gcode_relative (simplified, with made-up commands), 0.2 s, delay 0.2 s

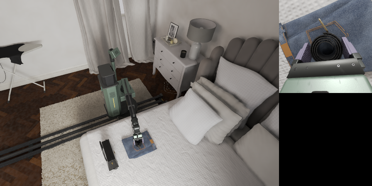R -115 -825 70, -11 -57 -82, -98 20 0, 85. Base. Camera -449 -1575 1756, 29 62 -73, 91 -42 0

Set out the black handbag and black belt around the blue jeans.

G91 G1 X0.1 Y-0.2 Z-0.6 A0.4 B-0.2 C0.0 S94.0
